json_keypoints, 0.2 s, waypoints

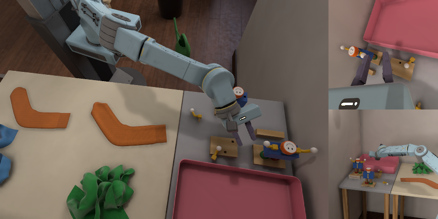R 836 -348 176, 67 -51 -54, -72 -64 -28, 30. Camera 713 -565 701, -22 38 -90, 91 40 -5
{"arm": {"points": [755.6, -286.3, 240.5, 853.7, -331.9, 182.8, 818.0, -363.8, 168.9]}}

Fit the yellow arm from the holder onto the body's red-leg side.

{"arm": {"points": [735.8, -329.1, 217.1, 846.6, -353.9, 170.9, 822.1, -396.3, 161.7]}}
